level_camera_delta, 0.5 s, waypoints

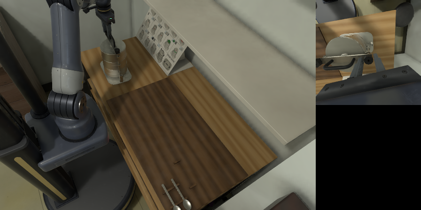R -220 694 982, 0 100 0, -62 0 79, 33. Base. Camera 907, 5 80 59, 100 -7 0

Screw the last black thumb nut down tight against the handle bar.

R500500500501376499500 B500500500
